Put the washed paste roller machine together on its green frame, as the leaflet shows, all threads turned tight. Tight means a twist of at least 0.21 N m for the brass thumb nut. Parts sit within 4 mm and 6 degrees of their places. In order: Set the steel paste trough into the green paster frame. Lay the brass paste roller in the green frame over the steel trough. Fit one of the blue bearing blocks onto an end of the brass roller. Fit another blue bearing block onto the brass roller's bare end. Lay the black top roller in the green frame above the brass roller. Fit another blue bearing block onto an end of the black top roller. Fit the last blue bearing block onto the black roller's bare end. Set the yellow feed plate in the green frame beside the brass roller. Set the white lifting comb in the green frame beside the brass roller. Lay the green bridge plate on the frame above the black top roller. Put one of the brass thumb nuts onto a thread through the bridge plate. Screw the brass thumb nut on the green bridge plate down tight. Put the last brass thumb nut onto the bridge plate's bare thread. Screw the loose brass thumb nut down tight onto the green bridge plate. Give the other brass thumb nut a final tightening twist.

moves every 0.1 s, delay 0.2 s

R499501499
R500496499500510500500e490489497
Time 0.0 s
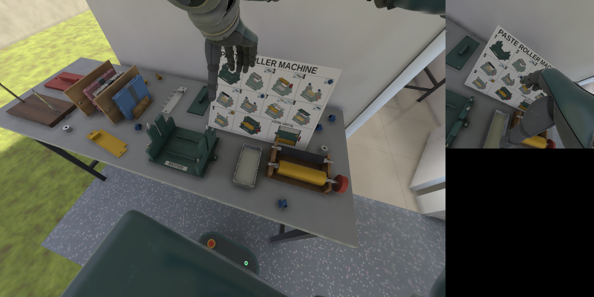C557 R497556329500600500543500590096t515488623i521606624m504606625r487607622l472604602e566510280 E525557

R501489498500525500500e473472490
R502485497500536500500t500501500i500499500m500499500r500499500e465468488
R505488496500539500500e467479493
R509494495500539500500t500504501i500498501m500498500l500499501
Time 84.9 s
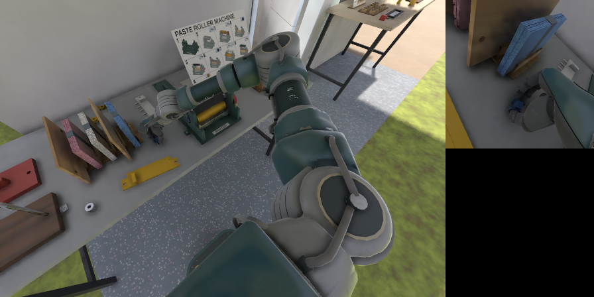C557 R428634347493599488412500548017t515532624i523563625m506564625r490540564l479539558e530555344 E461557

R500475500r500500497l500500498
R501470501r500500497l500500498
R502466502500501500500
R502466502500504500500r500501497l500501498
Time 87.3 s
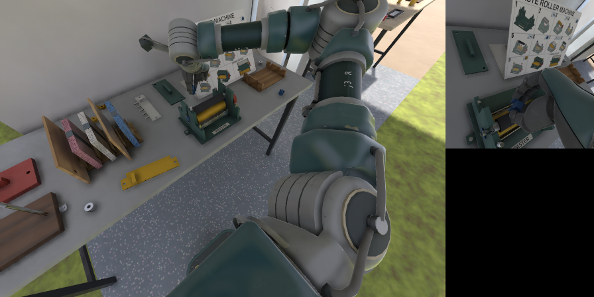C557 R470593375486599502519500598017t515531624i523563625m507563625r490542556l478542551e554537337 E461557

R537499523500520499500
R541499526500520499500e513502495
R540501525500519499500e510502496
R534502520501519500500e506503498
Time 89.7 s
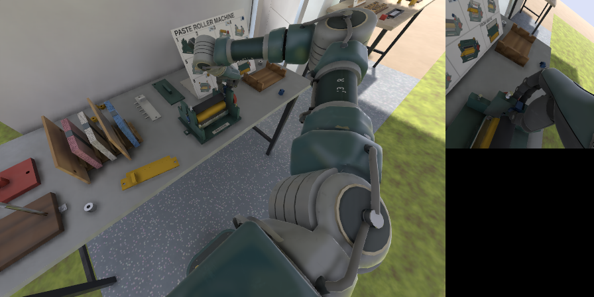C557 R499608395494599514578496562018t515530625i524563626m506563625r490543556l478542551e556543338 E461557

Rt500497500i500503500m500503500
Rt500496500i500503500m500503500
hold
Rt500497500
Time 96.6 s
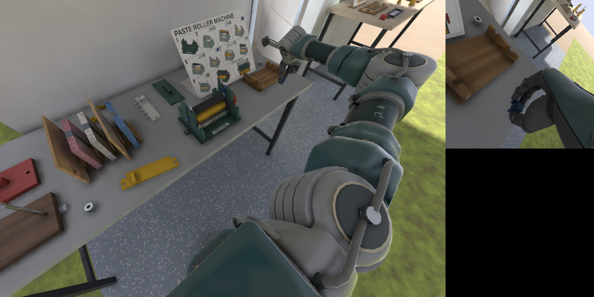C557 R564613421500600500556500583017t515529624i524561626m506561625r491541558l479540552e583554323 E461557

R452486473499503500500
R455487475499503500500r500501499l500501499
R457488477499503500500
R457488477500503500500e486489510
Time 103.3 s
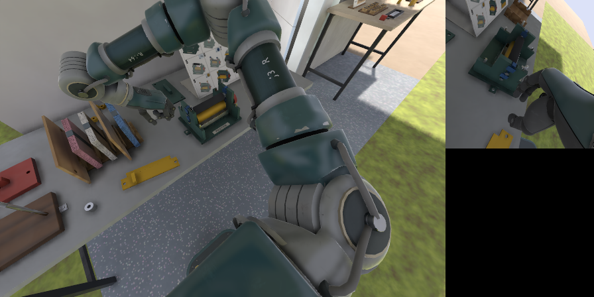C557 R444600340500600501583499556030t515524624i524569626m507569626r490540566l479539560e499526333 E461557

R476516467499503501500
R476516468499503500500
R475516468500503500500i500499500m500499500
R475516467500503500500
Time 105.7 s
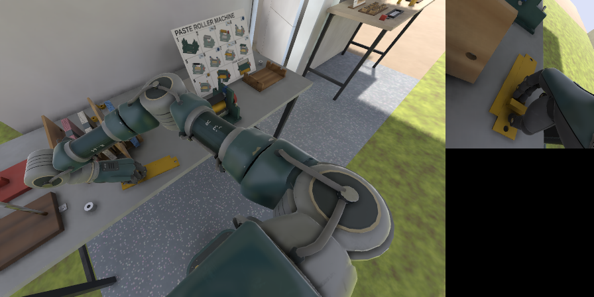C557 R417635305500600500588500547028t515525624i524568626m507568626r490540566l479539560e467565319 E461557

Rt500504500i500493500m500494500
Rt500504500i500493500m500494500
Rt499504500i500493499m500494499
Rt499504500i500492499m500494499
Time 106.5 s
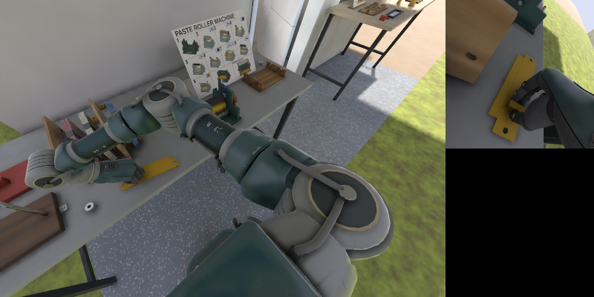C557 R417635305500600500588500547009t515531625i524555626m507556626r490540566l479539560e468567319 E461557

R501488499t502515495i499493497r500500497e500488502
R500473500t502515495i499492497m500493497r500500497l501500497e500475503
R500462500e500464503
R500457499i498491497r500500497l500500498e500457500
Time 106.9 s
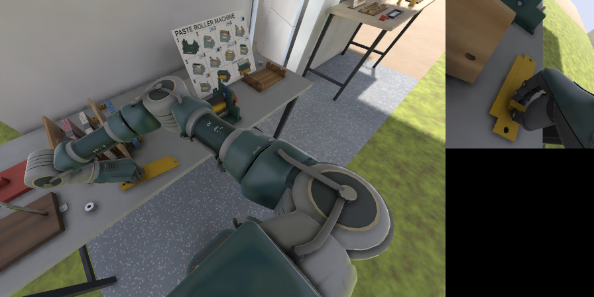C557 R418635305500600500588500547008t515533624i523556626m506556625r490540563l479539557e468565320 E461557

R501458500r500500497l500500498e501455498
R503461502e503453496
R509467506500499500500r499501498l500501498e508455498
R514471510e513458500
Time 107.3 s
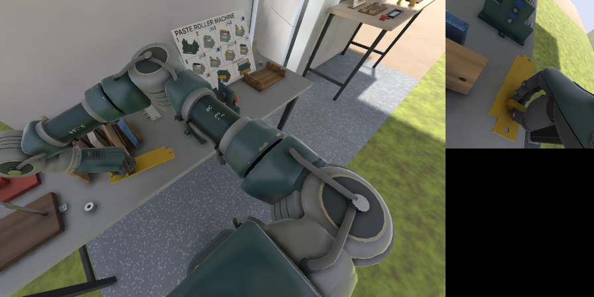C557 R418616305499600500588500547007t515534624i524556626m507556625r491540559l479539554e468548320 E461557

R520476514500498500500e520463504
R525479518500497499500r500501499l500501499e526472510
R532483524500497499500e534481518
R537487528500498500500e539486521
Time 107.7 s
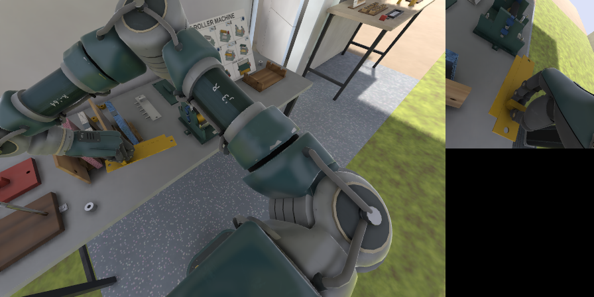C557 R423603309499600500587501549007t515534624i524556626m507556625r490541557l479540552e474530320 E461557

R538490528500497500500r500501499l500501499e540481516
R537491527500497499500e538478510
R536492527500497499500e539483510
R537493527500497500500e541491511
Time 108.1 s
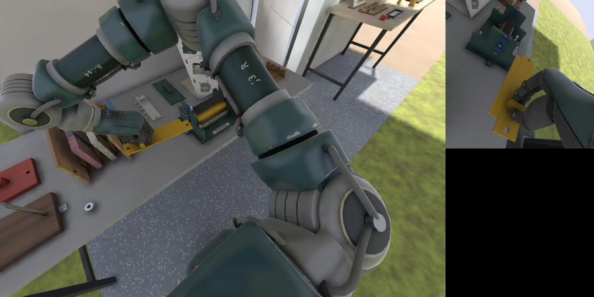C557 R435598319499600500586501552007t515534624i524556626m507556625r490542557l478541551e490523327 E461557

R537493527500497500500e543494511
R537493527501497499500
R537493527501497499500
R537493528501497500500
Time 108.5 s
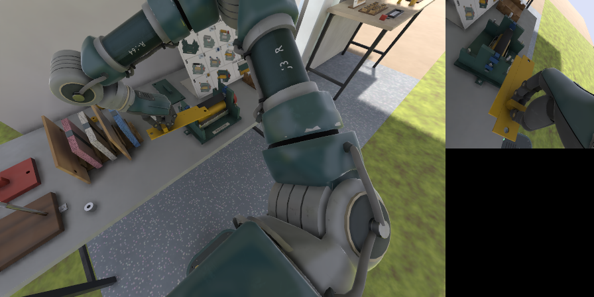C557 R453594332499600499583501556007t515534624i524556626m507556625r490542556l478542551e507517332 E461557

R540494530500497500500
R542495531e549503501
R537500527501498499500
R528505520501497499500e533512502
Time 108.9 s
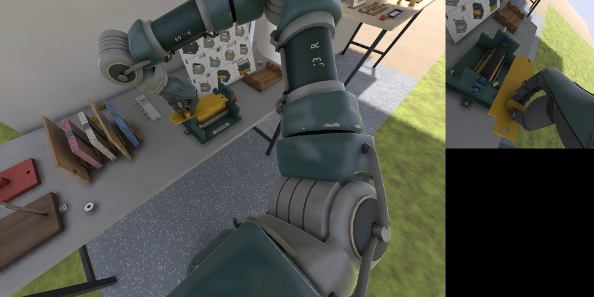C557 R469591345499600499580501560007t515534624i524556626m507556625r490542556l478542551e527518335 E461557

R518512513501497500500
R511516507501497500500
R505511502
hold
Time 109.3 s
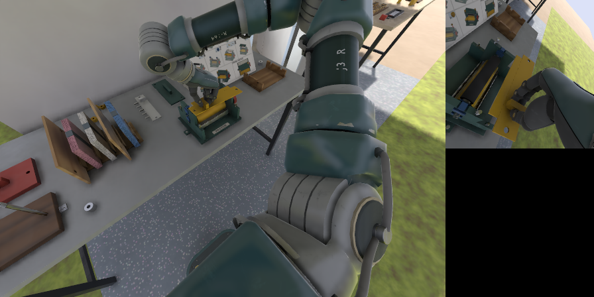C557 R482593355499600499578501563007t515534624i524556626m507556625r490542556l478542551e541522335 E461557

R499501499
hold
hold
R500504499501501499500
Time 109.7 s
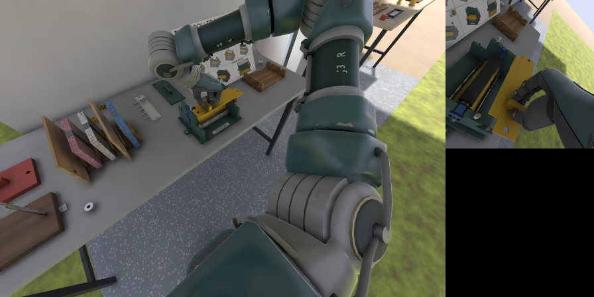C557 R483596356500600500577500564007t515534624i524556626m507556625r490542556l478542551e542524336 E461557

R499508500502501498500
R499510501502502497500
R498511501502502498500
R498521500
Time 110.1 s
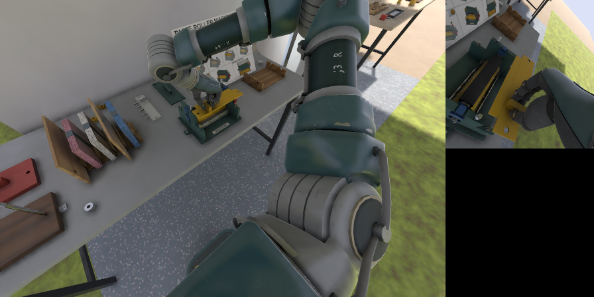C557 R483597356501600501577498564007t515534624i524556626m507556625r490542556l478542551e541524336 E461557

R498529500
R499527500
R499518500
R500509499
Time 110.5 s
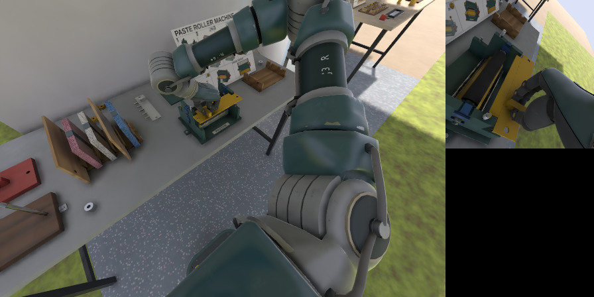C557 R482606357503600503578496562007t515534624i524556626m507556625r490542556l478542551e537528338 E461557

hold
Rt503514496m499492496r499501500
hold
hold
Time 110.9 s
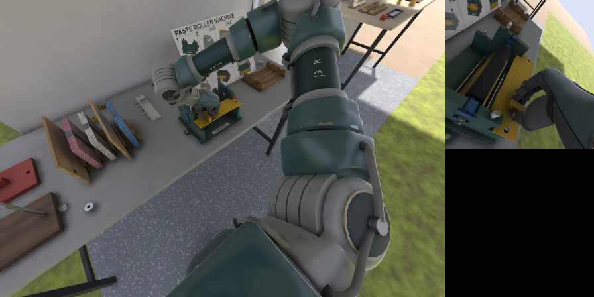C557 R482611357503600503578496562007t515534624i524556626m507556625r490542556l478542551e535530339 E461557

R499500500
R499500500500500499500
R499502500
R499504499
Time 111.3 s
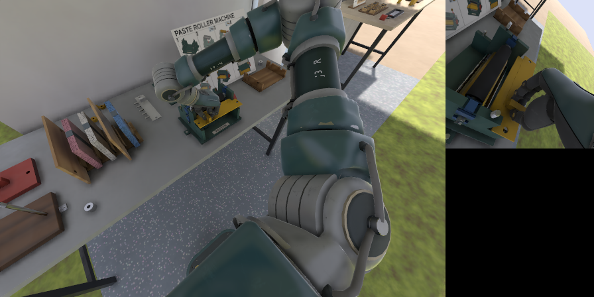C557 R482611357503600503578496562007t516533624i524556626m506556625r489543556l478542551e535530339 E461557

R500505499
R500504499
R500504499
R500505498
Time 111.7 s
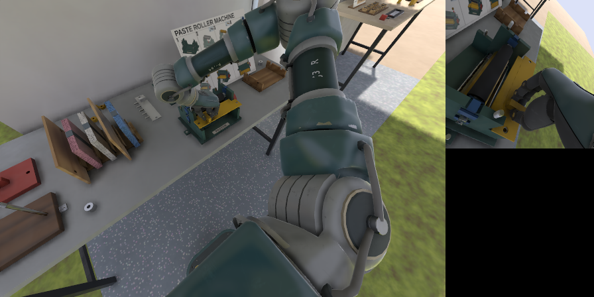C557 R482612358504600503578496562007t516533624i524556626m506556625r489543556l478542551e534530340 E461557

R500509498
R501513498
R501514498t501514496m500493497
hold
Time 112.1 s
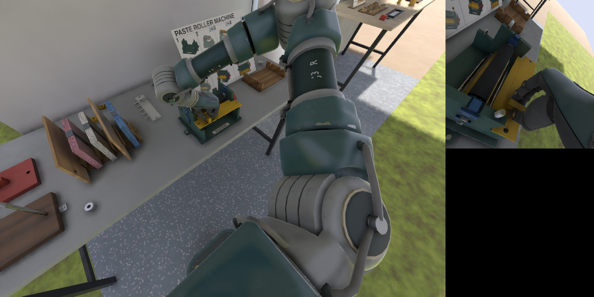C557 R482613358503600503578496562007t515534624i524556626m506556625r489543556l478542551e534531340 E461557

hold
R501506498
R501498498
R501492498e500491497
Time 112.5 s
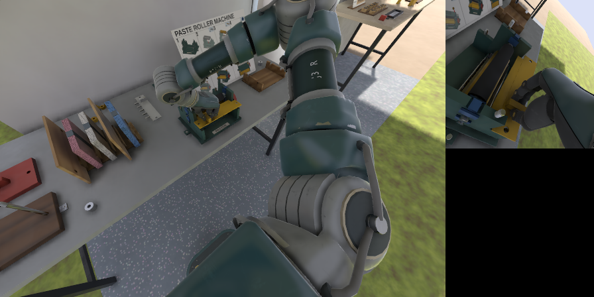C557 R482613358502600503578496562007t515534624i524556626m507556625r489543556l478542551e534531340 E461557

R500488497501500500500e502490497
R500493497
R500501498
R500504499
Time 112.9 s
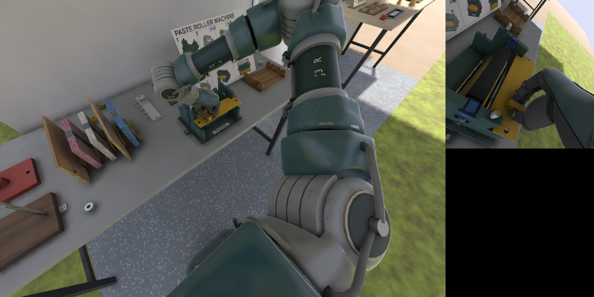C557 R482610357503600503578496562007t515534624i524555626m507556625r489543556l478542551e535529339 E461557

hold
hold
R500500499501500501500
hold
R500503499
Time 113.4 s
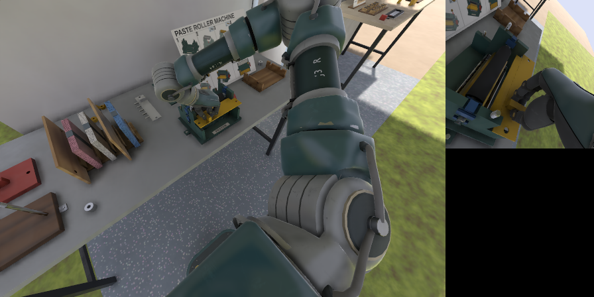C557 R482611357503600503578496562007t515534624i524555626m507556625r489543556l478542551e535529339 E461557

R500505499500500501500
R500506499
R500505498
R500504498
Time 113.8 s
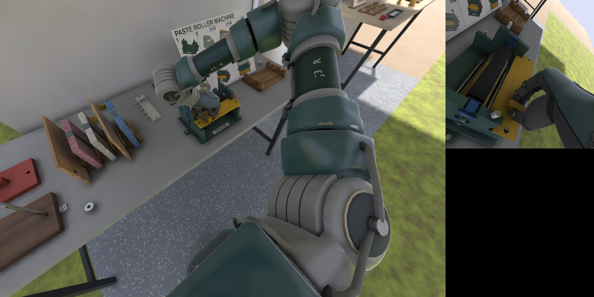C557 R482612357501600503578497562007t515534624i524555626m507556625r489543556l478542551e536530339 E461557

R500505499
R500508499
R500511499
R500508498i498493497
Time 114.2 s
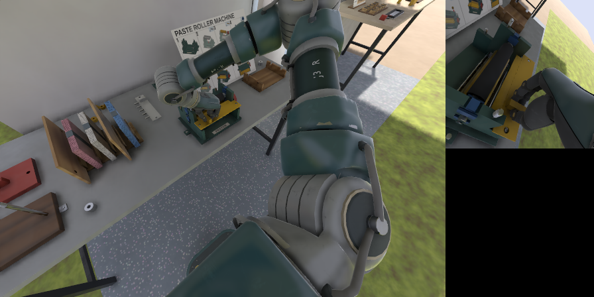C557 R482613357501600503578497562007t515534624i524555626m507556625r489543556l478542551e535531340 E461557

hold
hold
hold
Rt501511496i499494498m499494497
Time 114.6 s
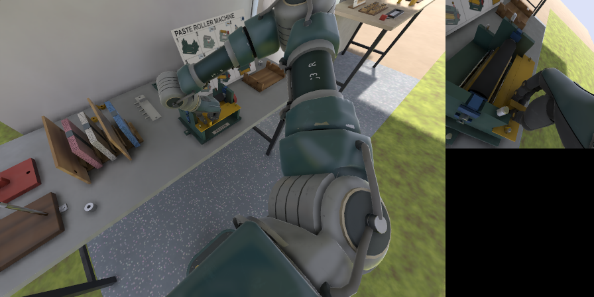C557 R482617357501600503578497562007t515534624i524556626m507556625r489543556l478542551e535532340 E461557

Rt500504499i500498499m500498499
Rt500499500i500501500m500501500
Rt500499500i500501500m500501500
Rt500498500i500502500m500502500
Rt500498500i500502500m500502500
Rt500495500i500507500m500507500r500499501l500499501
Rt500496500i500507500m500507500r500500503
Rt500499500m499505500r500499504l501498505
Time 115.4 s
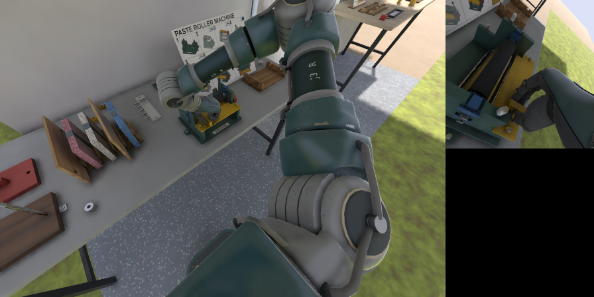C557 R482616357501600503578497562013t515531625i524558626m507559626r489543556l478542551e535532340 E461557

Rr501497504l501499504
R500499499r500498505
R500495499r500499505l500500502
R499489499r500501503
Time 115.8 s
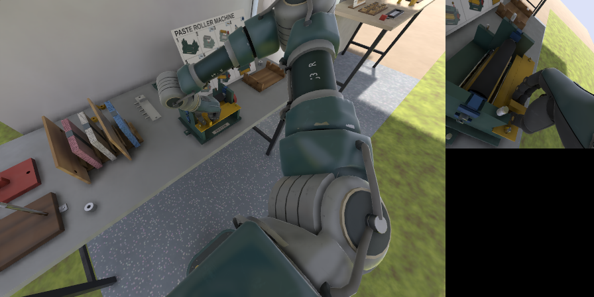C557 R482616357501600503578497562023t515528625i524565626m506566626r490541560l478539555e535532340 E461557

R499479499r500500502l500500502
R499470499
R500464499r500500501l501500502
R500463499
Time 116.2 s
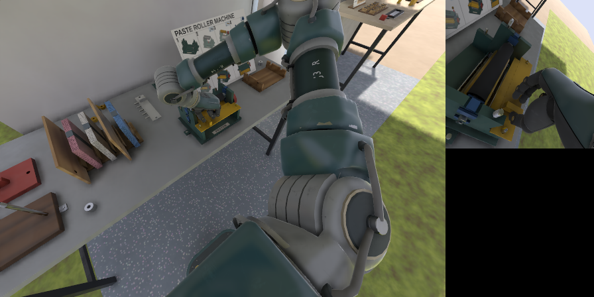C557 R482611357501600503578497562022t515528625i524565626m506566626r490540565l478539557e536530339 E461557

R500476499
hold
R499500499
hold
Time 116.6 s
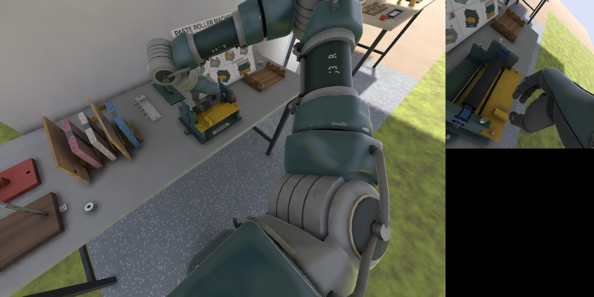C557 R482598357501600503578497562022t515528625i524565626m506566626r490540566l479539559e539525337 E461557

R500500498
B505499500
B513497500
B524495500
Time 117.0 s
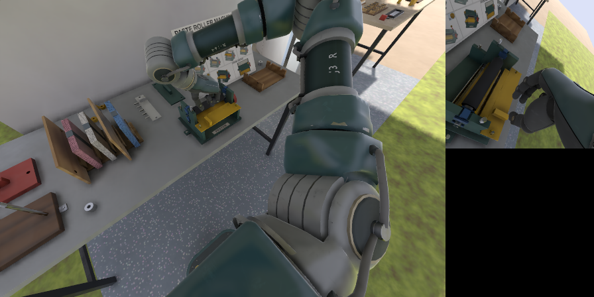C557 R482598357501600503578497562022t515528625i524565626m506566626r490540566l479539559e539525337 E461557

B533494499
B540493499
B545492499
B550491499
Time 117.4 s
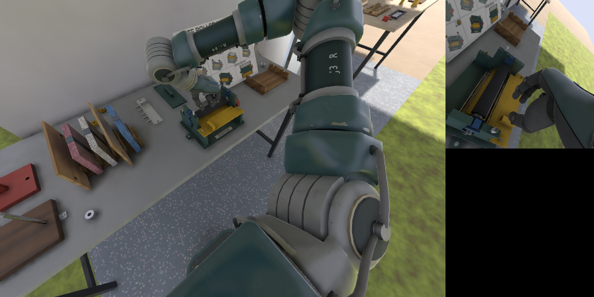C557 R482598357501600504578497562022t515528625i524565626m506566626r490540566l479539559e539525337 E461557

B552491499
B553491499
B551491499
B548492499
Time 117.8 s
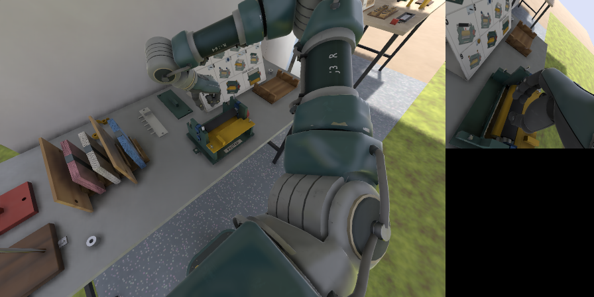C557 R482598357501600503578497562022t515528625i524565626m506566626r490540566l479539559e540525337 E461557

B543492499
B536494500
B528495500
R500500498 B519497500
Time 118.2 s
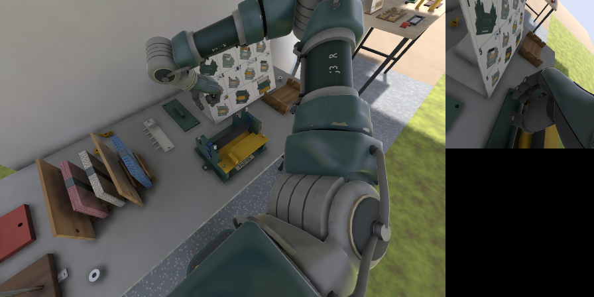C557 R482598357501600503578497562022t515528625i524565626m506566626r490540566l479539559e540525337 E461557

B510498499
hold
hold
hold
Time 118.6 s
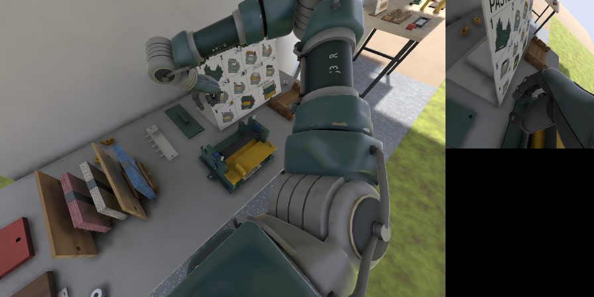C557 R482598357501600503578497562022t515528625i524565626m506566626r490540566l479539559e540525336 E461557

hold
hold
hold
R497501499500498500500
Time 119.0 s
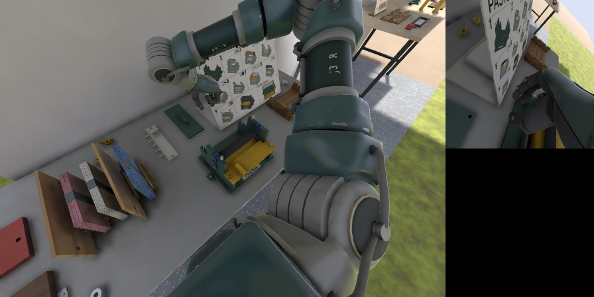C557 R482598357501600503578497562022t515528625i524565626m506566626r490540566l479539559e539525337 E461557

R480507499500485500500
R462513499500471500500t500499500i500501500m500501500
R453516499499465500500
R453516500499464500500
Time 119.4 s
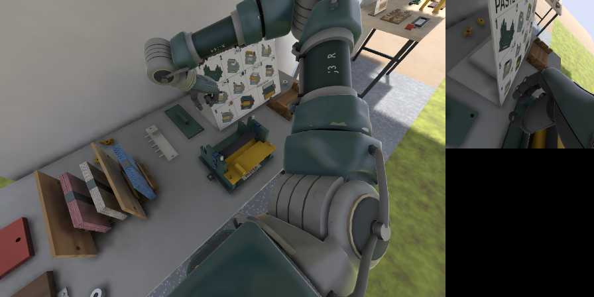C557 R479599358501600503573497568022t515528625i524565626m506566626r490540566l479539559e537525337 E461557

R453516500499463501500
R452516500500463501500t500499500i499501500
R452516500500463501500
R452516500500463500500m500501500
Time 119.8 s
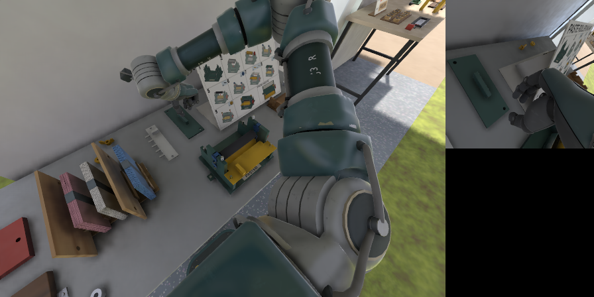C557 R459605358500600502529498596024t515527625i524566626m506567626r490540566l479539559e529528339 E461557

R452516500500463500500
R453515500500464500500t500499500i500501500
R459514500499468501500
R466511500500473501500
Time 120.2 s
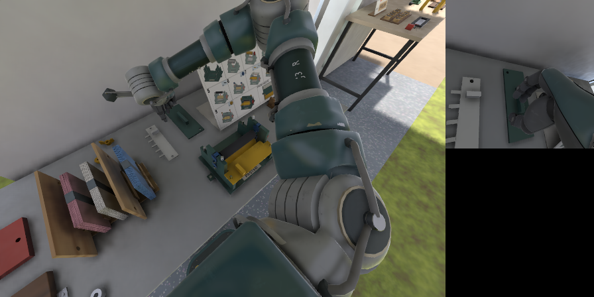C557 R439612358500600501477499597026t515527625i523567626m506567626r490540566l479539559e522532340 E461557

R475509500500480501500
R481506499500486501500
R490504499500492500500
hold
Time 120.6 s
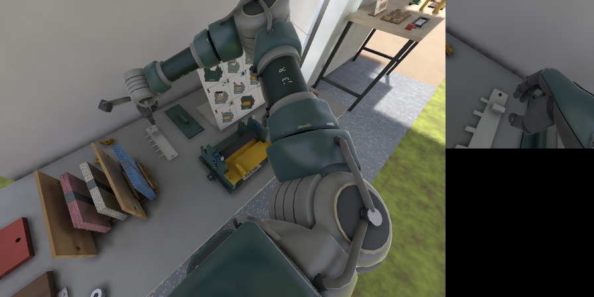C557 R424617359500600500441500581027t515526625i523568626m506567626r490540566l479539559e516536341 E461557

hold
hold
hold
hold
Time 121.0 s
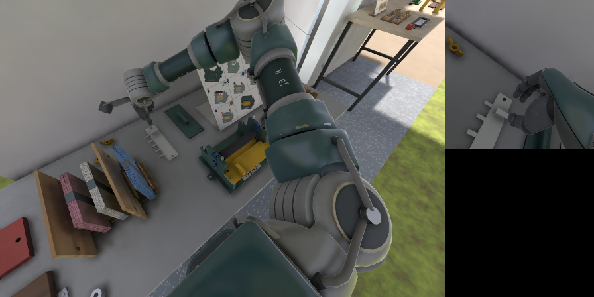C557 R422618359500600500435500576027t515526625i523568626m506567626r490540566l479539559e515537341 E461557

R500500498
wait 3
R501517498
R502534498
R502539498
R501532498500500501500e495517502
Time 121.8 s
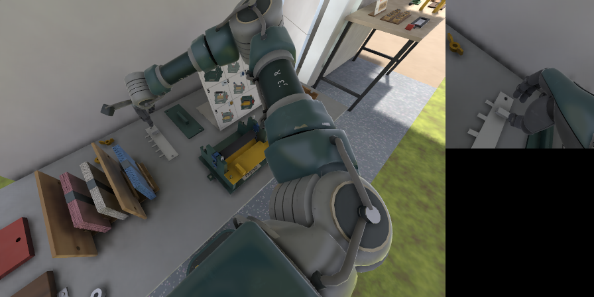C557 R422622359500600500435500576027t515526625i523568626m506567626r490540566l479539559e515538341 E461557

R501524497e496512501
R501516498t500504500i500496500m500497500e496506500
R500508499t500506500i500494500m500494500e498503500
Rt500506500i500494500
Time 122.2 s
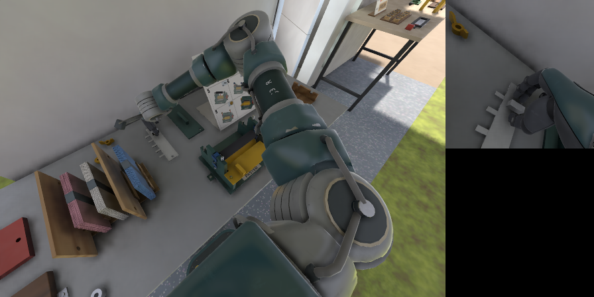C557 R423634358500600500435500576027t515526625i523568626m506567626r490540566l479539559e512546342 E461557

Rt500505500i500493500m500494500
Rt500505500i500493500m500494500
Rt500505500i500493500m500494500
Rt500506499i500499499m500499499
